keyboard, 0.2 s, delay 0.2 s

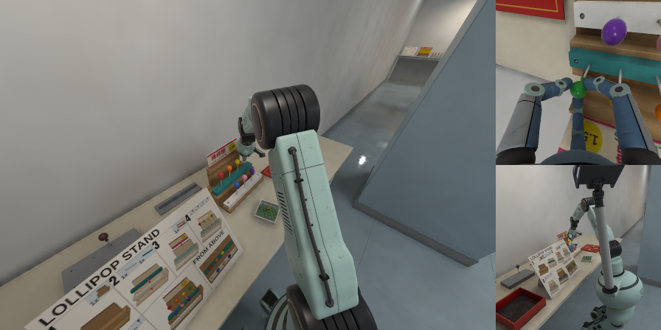R -16 514 703, -8 89 44, -91 12 -39, 21, tips 0 -19 146, 15 9 146, -17 9 146. Base. Camera 670, 0 63 77, 100 0 0

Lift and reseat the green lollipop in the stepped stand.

> x1 thumb 0 -9 3 index 10 6 4 middle -11 5 4
